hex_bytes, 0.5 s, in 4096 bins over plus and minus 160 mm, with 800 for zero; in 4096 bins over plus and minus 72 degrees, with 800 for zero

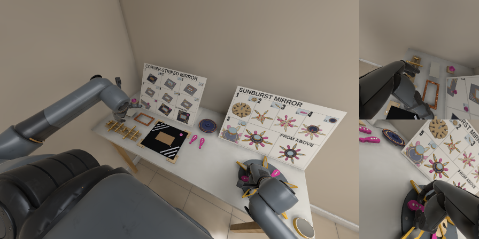R 315 599 178, 5 100 -2, 41 0 91, 6, tips 16 29 108, 25 59 109, 6 45 63, -14 42 56. L -255 447 469, 32 71 63, 89 -45 6, 96, tips 17 13 122, 29 -106 123, 6 -107 125, -18 -107 121. Base. Camera 612, 0 74 67, 100 0 0

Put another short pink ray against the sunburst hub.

7FF80381E800800800EE77E97B681B7FF84D826800800800800800800800800800800800800000800800800800800800800800800800800800800800800
